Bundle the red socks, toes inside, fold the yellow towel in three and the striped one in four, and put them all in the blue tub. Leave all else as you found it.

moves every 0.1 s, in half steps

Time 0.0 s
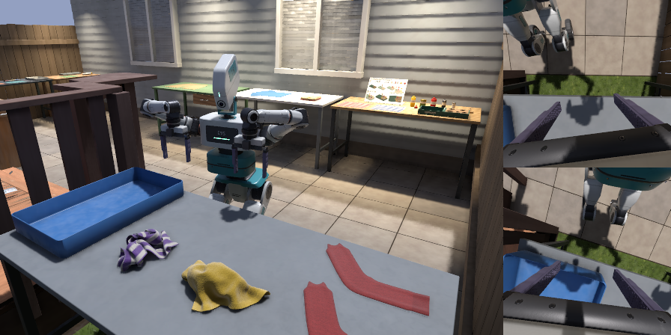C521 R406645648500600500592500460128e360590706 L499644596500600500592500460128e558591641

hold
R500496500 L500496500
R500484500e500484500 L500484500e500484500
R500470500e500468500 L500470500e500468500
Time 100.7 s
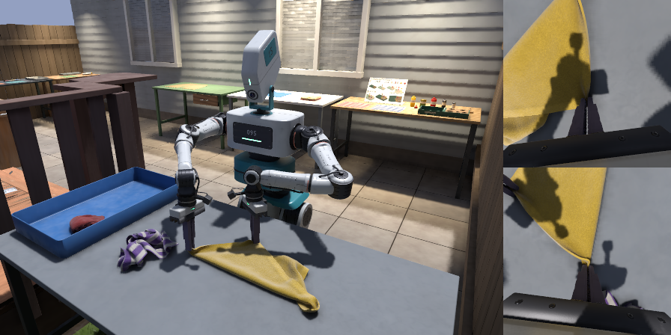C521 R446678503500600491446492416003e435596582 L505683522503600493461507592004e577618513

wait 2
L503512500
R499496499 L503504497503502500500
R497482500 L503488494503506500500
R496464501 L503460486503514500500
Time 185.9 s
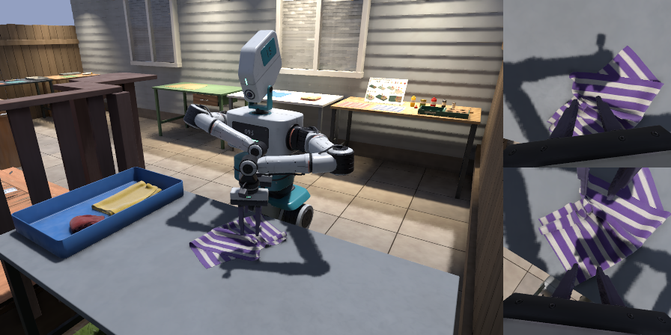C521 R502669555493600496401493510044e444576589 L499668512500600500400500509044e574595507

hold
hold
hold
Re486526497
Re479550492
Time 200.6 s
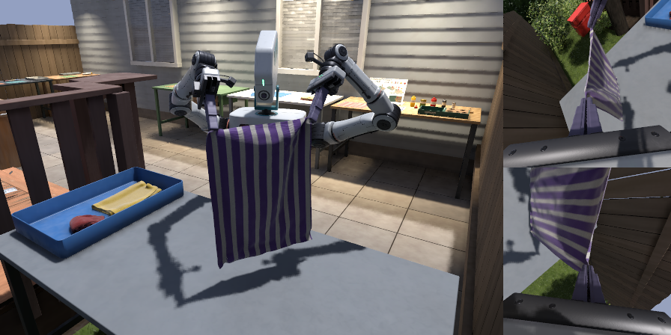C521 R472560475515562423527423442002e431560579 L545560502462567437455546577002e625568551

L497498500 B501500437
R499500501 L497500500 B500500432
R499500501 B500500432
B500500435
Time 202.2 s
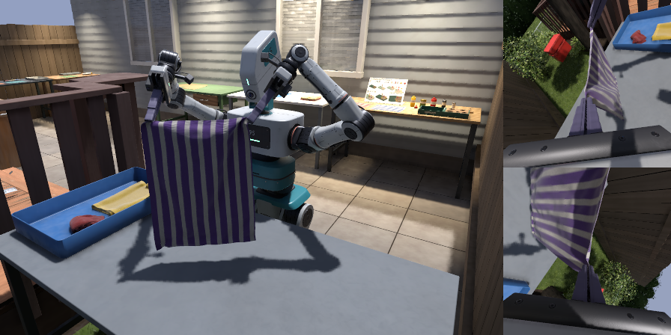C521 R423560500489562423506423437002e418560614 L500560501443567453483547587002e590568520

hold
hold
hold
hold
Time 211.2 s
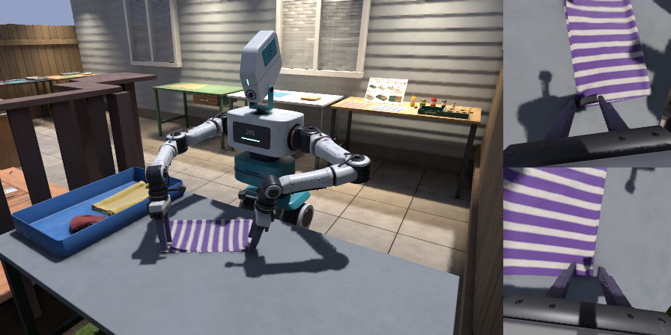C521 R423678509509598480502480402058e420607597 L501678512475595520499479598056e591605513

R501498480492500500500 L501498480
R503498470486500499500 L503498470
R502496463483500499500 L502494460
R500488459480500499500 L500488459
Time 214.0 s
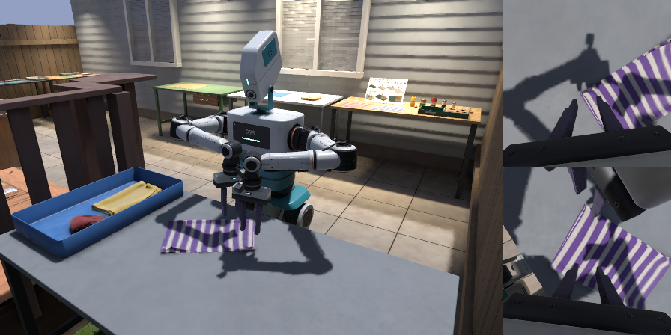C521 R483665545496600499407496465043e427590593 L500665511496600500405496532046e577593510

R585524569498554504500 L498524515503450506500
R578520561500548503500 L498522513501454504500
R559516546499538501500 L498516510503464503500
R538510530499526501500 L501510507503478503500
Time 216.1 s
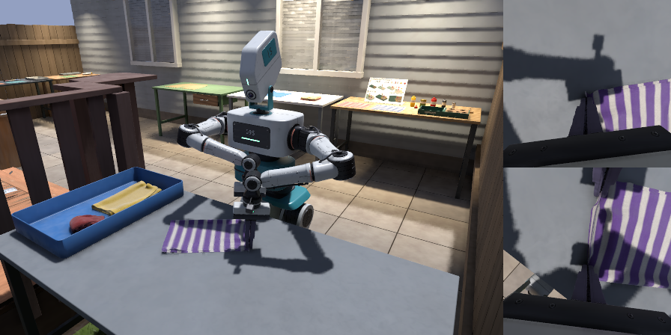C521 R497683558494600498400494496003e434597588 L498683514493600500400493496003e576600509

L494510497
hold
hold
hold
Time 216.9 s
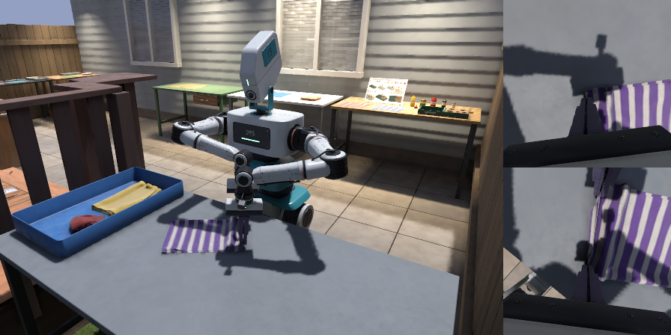C521 R491678557497600499400496494003e428594592 L493678513496600501400496494003e570599508

R439424499499496493500 L441422495499498493500
R434422499497498494500 L436420496499498496500
R432420497496500498500 L436420496
R431422499496500501500 L434422496
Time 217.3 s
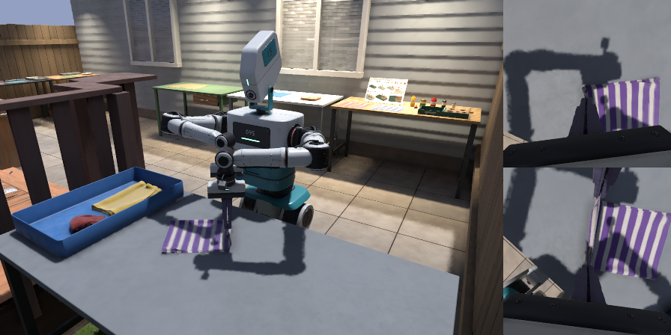C521 R475659557501600495400500493003e415586603 L478659513500600500400500493003e555591509

R429432497496500498500 L431430496
R425446498497500494500 L428444496500500503500
R418474497499500490500 L422476495498500507500
R417506495499500490500 L418506494497500511500
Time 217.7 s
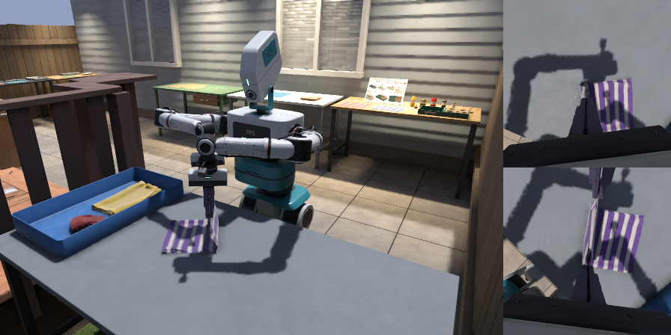C521 R458650556506600493400506492003e405584615 L461650512497600500400497493003e540587513

R420536495499500490500 L418538494495500513500
R422558495499500493500e467536544 L421558494495500513500
R424568497497500494500 L424568494495500513500
R425570495497500494500 L427570494494500514500
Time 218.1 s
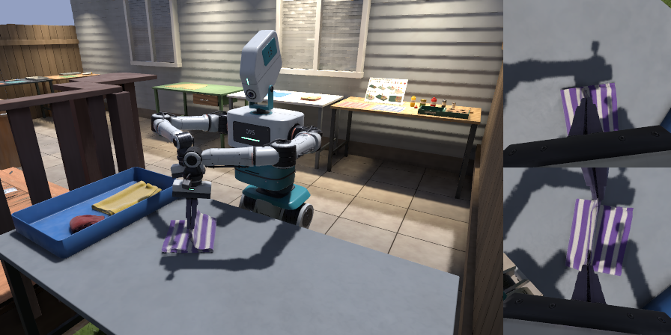C521 R441662555512599491401512492003e397592626 L444662511489599498401488493003e528592516

R431568496497500494500 L431566496494500514500
R436562496497500494500 L438560495494500514500
R446554498499500496500 L446552495495500513500
R456544497497500497500 L455542495497500511500
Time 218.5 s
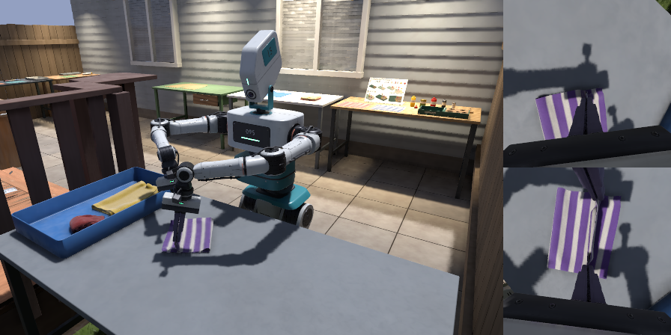C521 R428674554517598490402516492003e394600632 L431674510480598495402480494003e520601521

R469532496497500497500 L469530496497498508500
R480520499 L482518498497498506500
R492510500 L492508497498500504500
hold
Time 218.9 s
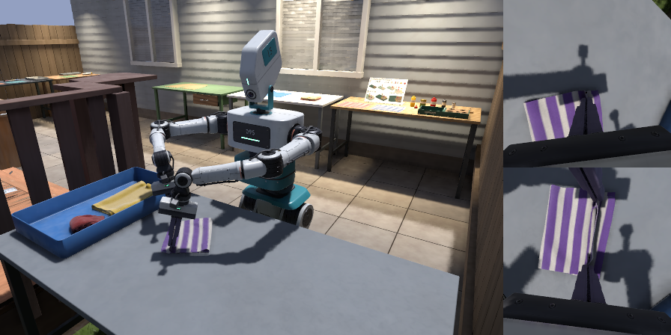C521 R424678554518598489402517492003e393603634 L427678510476597494403476493003e518604522

hold
L500500500
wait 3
R500500500500500500513 L499500499499500501513
hold
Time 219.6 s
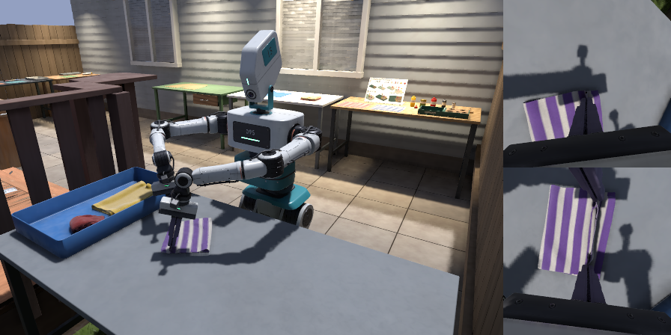C521 R424678554518598489402517492003e393603633 L427678510476597493403475494003e518604522

hold
hold
hold
R500500500
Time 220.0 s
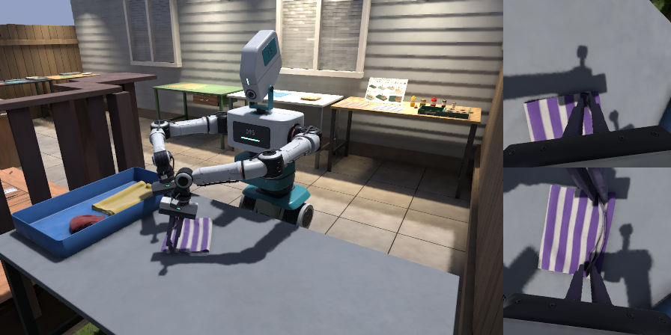C521 R424678554518598489402517492016e393603633 L427678510476597493403475494016e518604522

R500500500500500500540 L501500501500500500540
R497498500500500500540 L499498501500500500540
R496498498500500500521 L494498500500500500521
R489498500 L487498501
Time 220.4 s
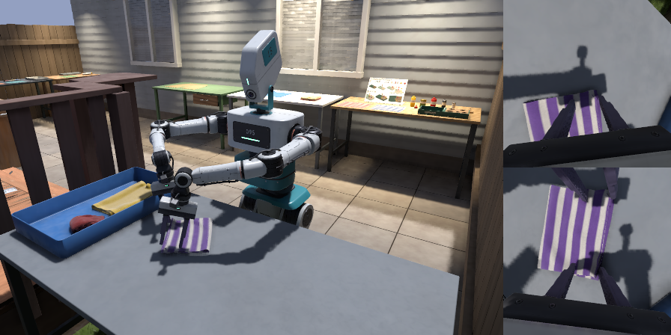C521 R423678554518598489402517492058e393603634 L427678510476597493403475494057e518604522

R480498499 L480498499
R470496497 L472498499
R465496497 L462496497
R460490498 L458488495
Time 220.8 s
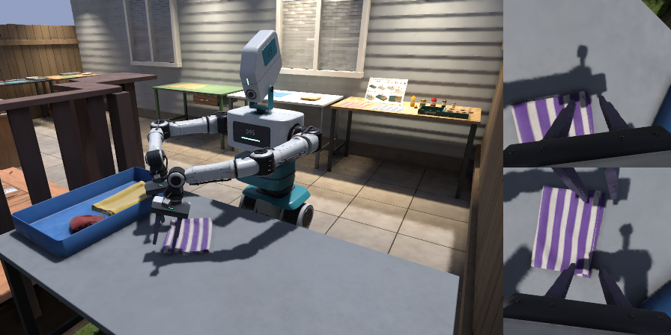C521 R417677553518598489402517492058e393603634 L420677509476597493403475494057e511604528

R460482498 L462482497
R475484496 L477486499
L490494498
R500500500
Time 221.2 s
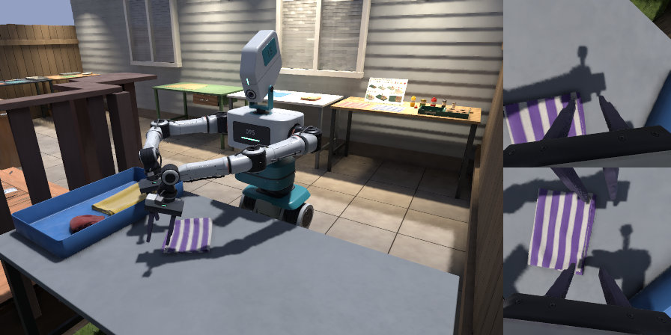C521 R412674553518598489402517492058e393602635 L415674509476597493403475494057e504604535

hold
hold
R500490500 L500490500
R500476500 L500476500
R503456500 L503456500500500497500
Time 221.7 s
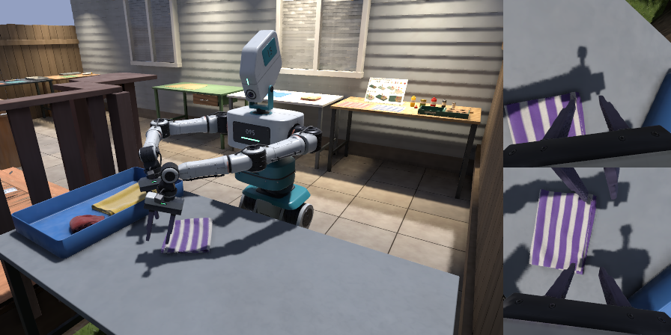C521 R412672553518598489402517492058e393601635 L415672509476597493403475494057e504603535

R508442500501500501500 L510444502502500496500
R527446503504500507500 L528446504503500492500
R551458502508500512500 L551458505505500485500
R576476503511500517500e520462454 L573476506507500478500
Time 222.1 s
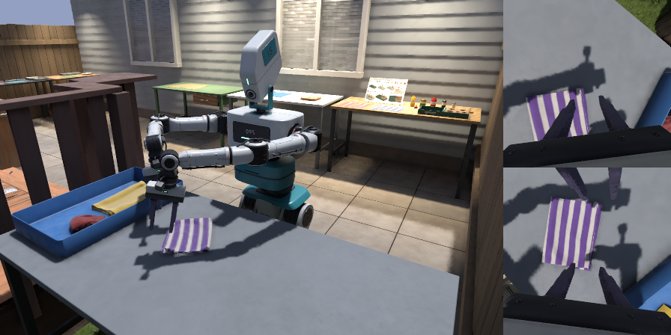C521 R416662553514599491401514492058e394595632 L420662509481598494402480493057e506596533

R592492505512502522500 L592492508508500473500
R597510506510502520500 L599510507506500480500
R596522504508500517500 L596522507505502490500
R592530505504500516500 L593532507503502500500
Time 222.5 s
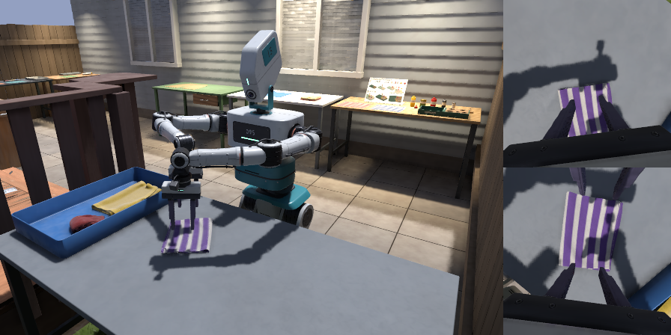C521 R439662554498600499400498493058e401589619 L442662511496600499400495493057e519594521

R587536507501500513500 L589538508501500507500
R571532506500500508500 L570534509502500509500
R548522502500500506500 L548524508503500506500e560504477
R523512501 L522512504500500503500
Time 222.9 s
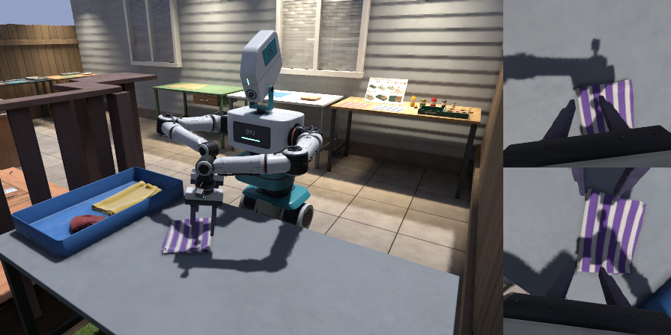C521 R454668555489599499401489493058e409590608 L457668513490599499401490493057e539597512

hold
hold
hold
hold
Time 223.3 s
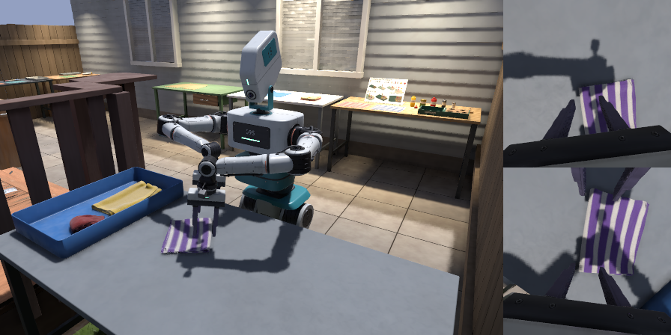C521 R455669556489599499401489493058e409591608 L458669513489599499401489493057e540596511

R500520497 L500522500
R500542497 L500544497
R500556497 L500556497
R500558497 L499556499
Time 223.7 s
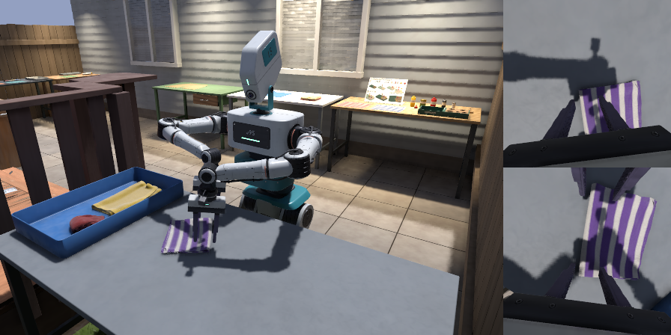C521 R455677555489599500401489493058e409595607 L458677512490599499401490493057e540600511

R500546497 L499546499
R497530500500500500471 L497530500500500500472
R489514500 L489514500
R475512499500500500460 L477512499501500501460
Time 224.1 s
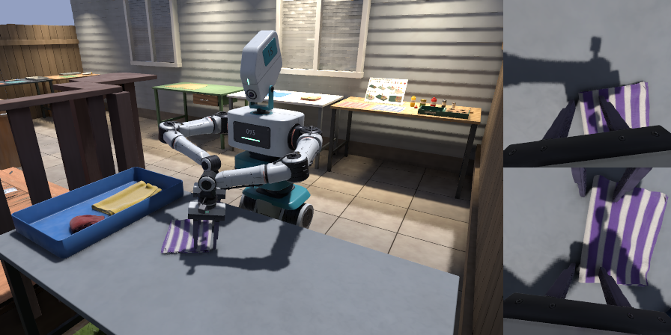C521 R455682555490600499401490493058e409598607 L458682512491600499401491494059e538603512

R463512498500502503460 L466512499500500503460
R458510498501502504460 L463510498500500503460
R469508499500500503490e494492508 L482510498501500501490
R490506501500500503491e500496500 L494508497501500501491
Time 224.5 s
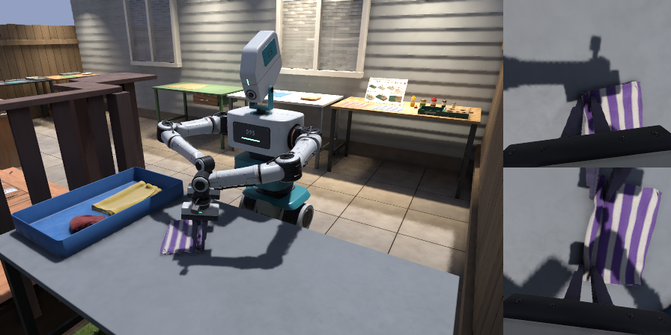C521 R450683554491600499401491494018e407598609 L452683512490599499401490494019e533604514

R494506503501500501491e500498500 L500510497500500500494
R497508503501500501495e500498500 L499510499500500500493
R496506501501500501492 L501508499500500500493
R501508501501500499495
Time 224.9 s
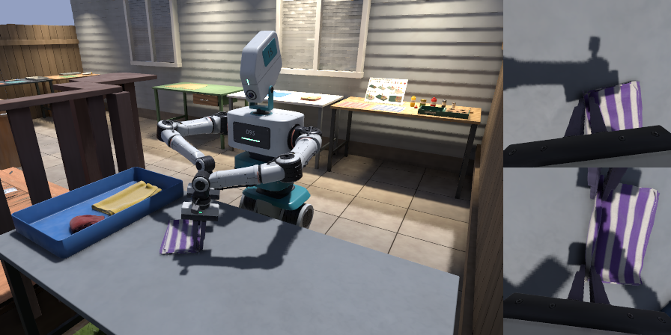C521 R449683554489599499401489494010e407597609 L451682512489599499401489494011e533604514

R501508501501500499495 L501510499501500499494
L501510499501500499494
L501510499499500499494
hold
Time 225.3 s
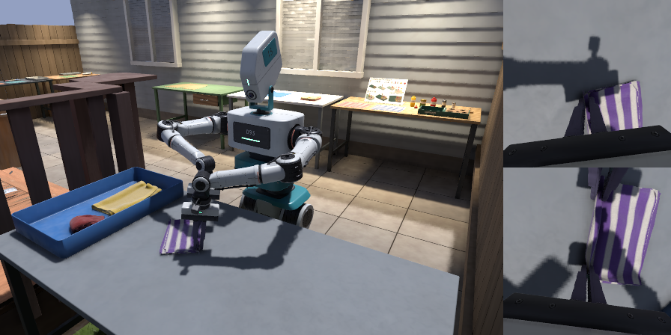C521 R449683554489599499401489494004e407597609 L451682512489599499401489494011e533604514

hold
L501510499501500499500
R498508504501500499490
hold
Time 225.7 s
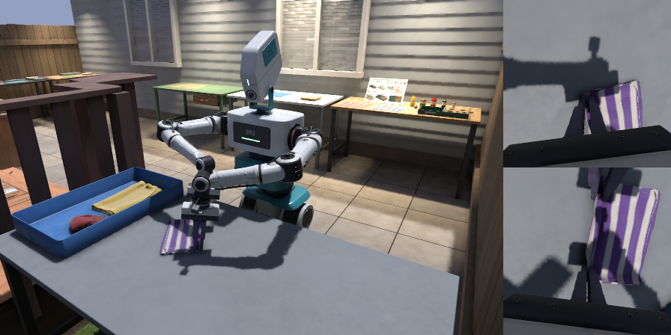C521 R449683554490599499401490494004e407597609 L451682512489599499401489494011e533604514

hold
R491492502500500497500 L496494498
R483474502499500496500 L487476498500500497500
R473444500493500493500 L475446496497498497495
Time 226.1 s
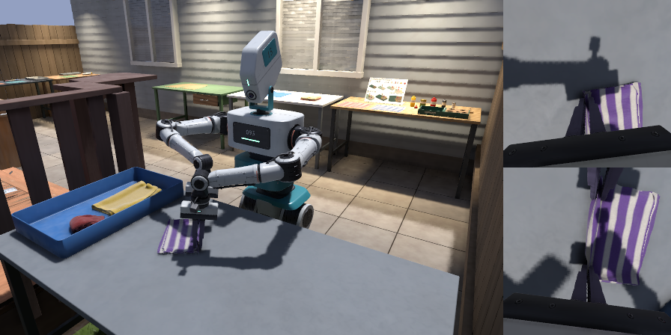C521 R447680554491600498401491494004e405596611 L450680512490599499401490494009e532603514

R469420496491498490500 L468420494496498498495
R468410486491498490500 L468408486496498498495
R470408473490496493500 L474408472496498501500
R475410458490496498500 L482410457494496505500
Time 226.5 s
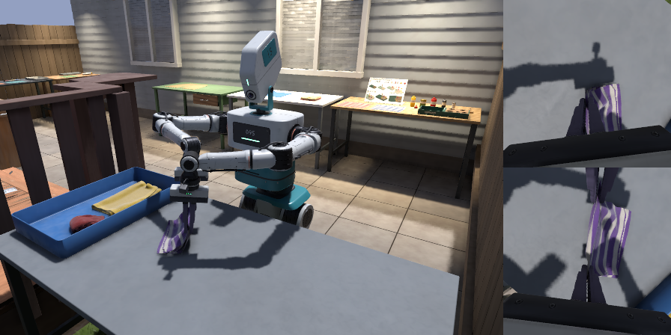C521 R440661551499599490400498492003e400589620 L444662509490599496401490493008e525594518

R480412445490496501500 L488410446494494508500
R483412440491494502500 L491412437494494508500
R483414437489492502500 L491416435494494508500
R482424433487492504500 L494424432491492511500
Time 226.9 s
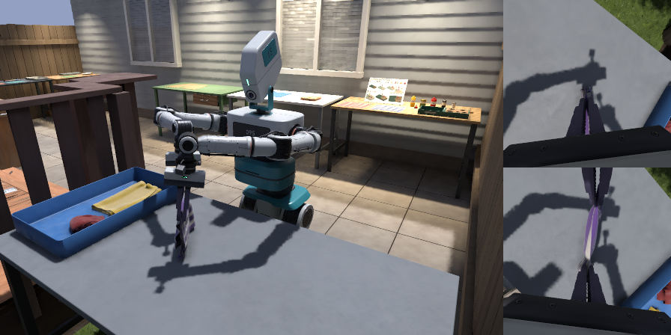C521 R436642538499598483401497488003e404582617 L441642496485599492402484489008e524586520

R480434426484490506500 L497432426489488515500
R480446413480488508500 L501446415485486519500
R480458404477486508500 L502458408482484522500
R479464400474484510500 L503464405482484525500
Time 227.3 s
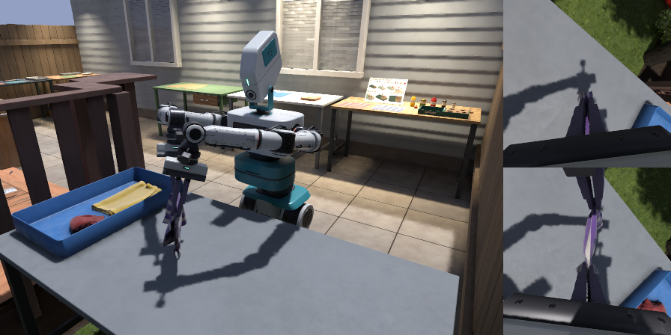C521 R432629520497595470402491480003e410579610 L441629479473594481407469482008e528582519

R477466399473484512500 L504466404483482526500
R477466399474484513500 L504468404483482526500
R477466399474484513500 L504468404482484528500
R477468401474486513500 L505470405483484526500
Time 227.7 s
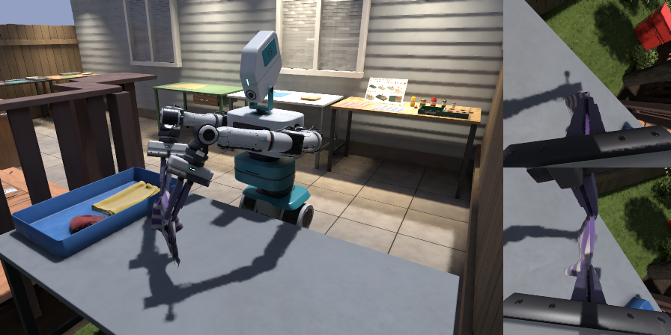C521 R428622498494588452407478471004e418579602 L442621458458584466417449476008e535582516

R477470410477488513500 L507472413486486526500
R482478433483490511500 L506480432488490519500
R486484456487494507500 L505488455492492512500
R490492480491498505500 L504496475
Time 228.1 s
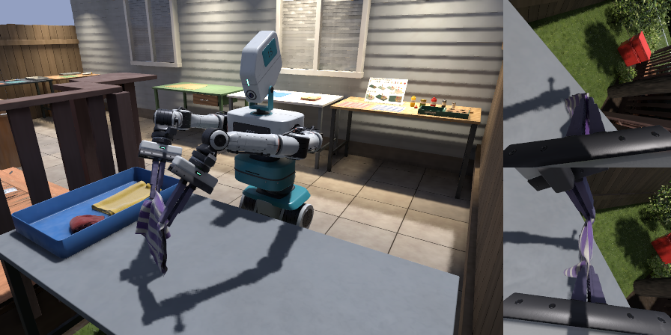C521 R425617482493580441411469467004e427581595 L442616445449574456428436474008e538584514

hold
R493500501 L503504494
hold
hold
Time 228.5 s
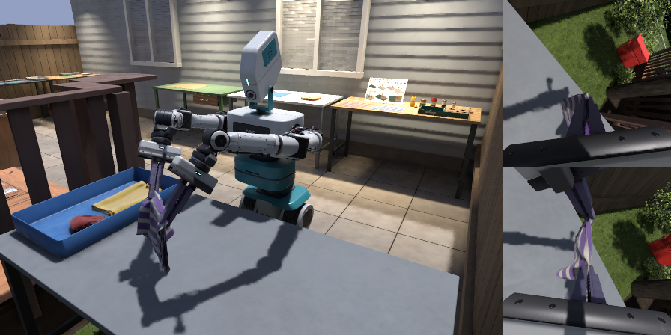C521 R425616481493579439411467468004e427581595 L442616444449574456429435474008e537584514

hold
hold
hold
hold
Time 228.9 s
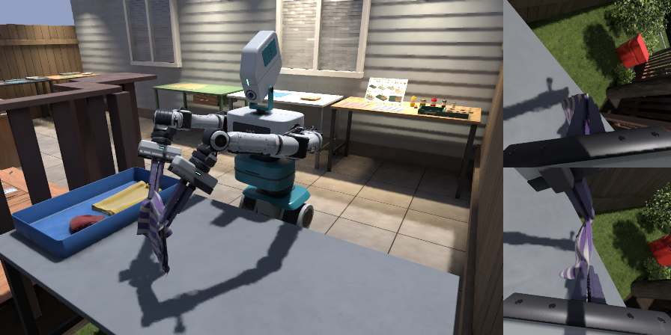C521 R425616481493579439411467468004e427581595 L442616444449574456429435474008e537584514

hold
hold
hold
hold
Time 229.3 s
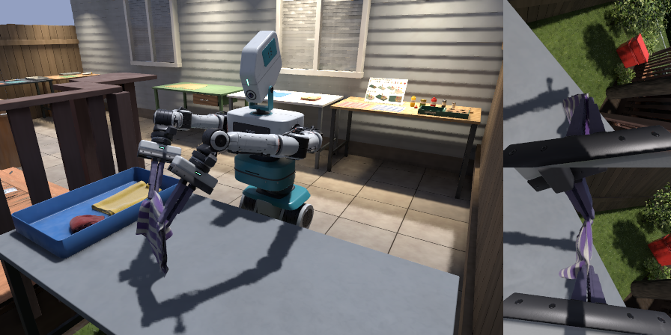C521 R425616481493579439411467468004e427581595 L442616444449574456429435474008e537584514

hold
hold
hold
hold
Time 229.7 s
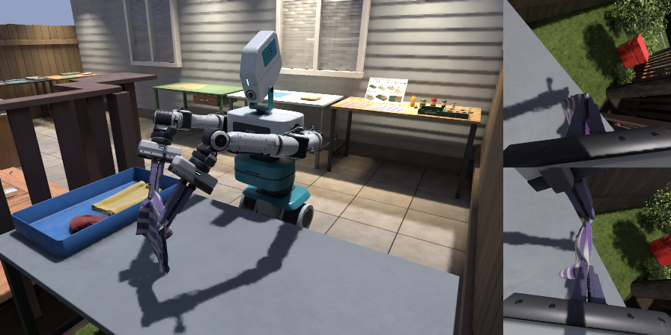C521 R425616481493579439411467468004e427581595 L442616444449574456429435474008e537584514

hold
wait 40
R491502508503502503500 L500506500
R487504515505504506500 L494508505503500500500
R479506522511506512500 L487510515504502502500
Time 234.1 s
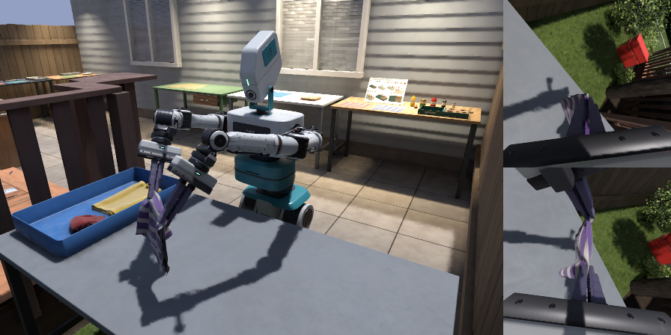C521 R424617482491580441412466468004e427580595 L441616445448574457429435473008e537584514

R472508531516508515500 L479512525507502502500
R470508536518510516500 L475512529507504502500
R467508538518510519500 L472512531507504502500
R466508537518508519500 L470512533508504503500
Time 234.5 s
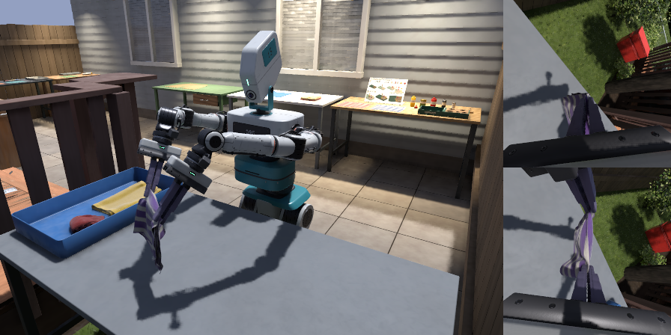C521 R418618489478585452414460469004e429578595 L436618451446575462429435472008e534585515

R467510538520508519500 L470512533510504502500
R469510537519510521500 L469512534510506502500
R469510537518510519500 L470512536508506503500
R470508536518510519500 L472510534508504503500
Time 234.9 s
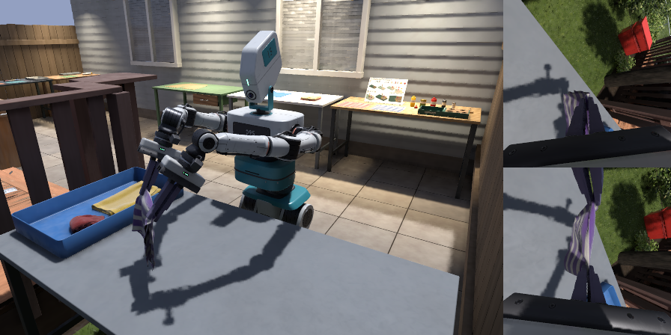C521 R412620497463586465418452468004e432577594 L429620458443576469430435471008e531586517

R473506533516508518500 L472510531508504503500
R481506523512506513500 L479510525507504502500
R487504515508504509500 L487506518
R494502508 L493504510
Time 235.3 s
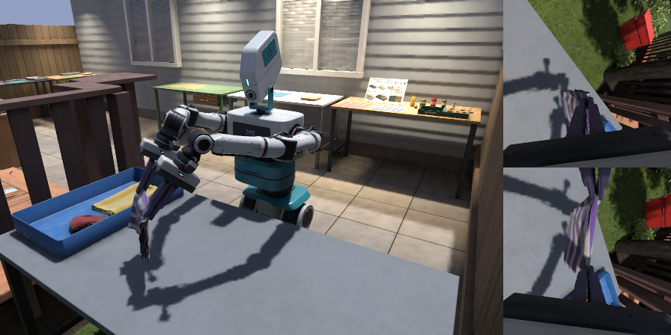C521 R408621502454585475422447467004e434577593 L425621463441576474430436469008e528587518

hold
hold
hold
hold
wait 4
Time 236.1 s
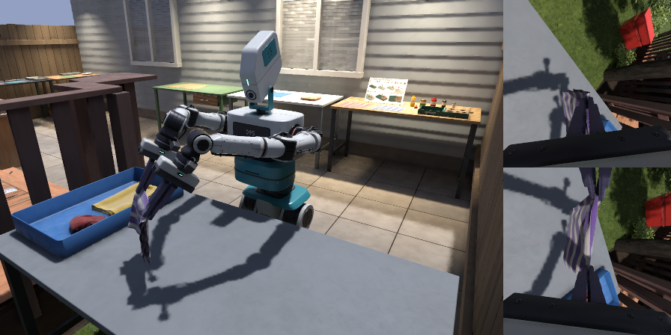C521 R407621502453585475422447467004e434576593 L425622463441577474430436469008e527587518

hold
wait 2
R500494500 L500492500
R500486500500500503500 L500482500
R500474500498500504500 L500474500497500500500
